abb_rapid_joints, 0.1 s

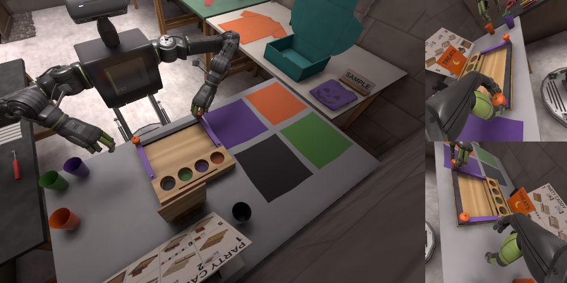R joints 103 72 -75 128 102 -73 14, 371 -204 153, 0 0 -100, 71 71 0, 56, tips 15 11 124, 23 82 125, 6 82 125, -10 40 66, -21 39 59. L joints 76 77 -65 127 110 -64 -16, 351 200 76, -5 -9 -99, -42 90 -6, 25, tips 16 -26 124, 24 -65 126, 6 -67 125, -10 -43 56, -22 -41 51. Torso joints 239. Base. Camera 882 -80 725, -46 31 -83, 54 84 1
T_ROB_R: MoveAbsJ [103.1,72.2,-75.1,127.6,101.7,-72.8,14.1], vmax, fine, tool0;
T_ROB_R: g_MoveTo 56.1;
T_ROB_R: Set_thumb [15.0,11.1,124.3];
T_ROB_R: Set_index [23.4,82.1,125.2];
T_ROB_R: Set_middle [6.3,82.2,125.4];
T_ROB_R: Set_ring [-9.8,39.9,66.0];
T_ROB_R: Set_little [-21.5,38.6,59.4];
T_ROB_L: MoveAbsJ [76.4,76.8,-64.8,126.7,109.7,-63.6,-15.7], vmax, fine, tool0;
T_ROB_L: g_MoveTo 24.9;
T_ROB_L: Set_thumb [15.6,-25.8,124.4];
T_ROB_L: Set_index [23.7,-64.9,125.8];
T_ROB_L: Set_middle [6.0,-66.6,125.2];
T_ROB_L: Set_ring [-9.9,-43.0,55.8];
T_ROB_L: Set_little [-21.8,-41.4,50.5];
Set_torso [238.6];
Set_base [0.0,0.0,0.0];

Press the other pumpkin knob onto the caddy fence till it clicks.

T_ROB_R: Set_thumb [14.9,11.3,124.4];
T_ROB_R: Set_index [23.3,82.1,125.5];
T_ROB_R: Set_middle [6.2,81.8,125.3];
T_ROB_R: Set_ring [-9.9,40.3,65.7];
T_ROB_R: Set_little [-21.3,38.6,59.4];
T_ROB_L: MoveAbsJ [76.4,76.9,-64.6,126.8,109.9,-63.7,-15.8], vmax, fine, tool0;
T_ROB_L: g_MoveTo 9.8;
T_ROB_L: Set_thumb [16.5,-37.6,121.6];
T_ROB_L: Set_index [22.6,-57.6,123.8];
T_ROB_L: Set_middle [6.0,-60.5,123.2];
T_ROB_L: Set_ring [-10.0,-43.2,55.6];
T_ROB_L: Set_little [-21.5,-41.5,50.5];
Set_base [0.0,0.1,0.0];
